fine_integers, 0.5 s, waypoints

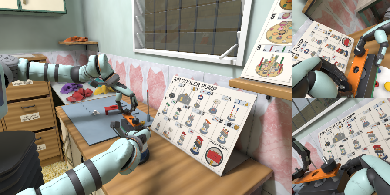R 583 -97 131, -19 95 -26, 98 20 0, 40, tips 12 15 104, 18 67 106, 2 68 106. L 562 -20 182, 0 0 -100, -96 29 0, 19, tips 13 -23 104, 18 -54 105, 4 -55 105. Base. Camera 494 -707 464, 20 93 -32, 98 -21 -1
58261,-9743,13093,-12320,-15069,-9401,3956,1197,1507,10397,1842,6682,10559,238,6763,10596,56249,-1980,18178,18774,-25183,-20,1891,1258,-2321,10409,1788,-5407,10513,382,-5537,10486,0,0,0

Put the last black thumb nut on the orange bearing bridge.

58244,-9627,13138,-12325,-15070,-9404,2527,1691,5308,8895,1680,3974,9761,260,5367,10295,56240,-1980,18086,16768,-26580,-14,2570,1236,-2007,10440,1806,-5691,10550,368,-5964,10506,-8,-7,7
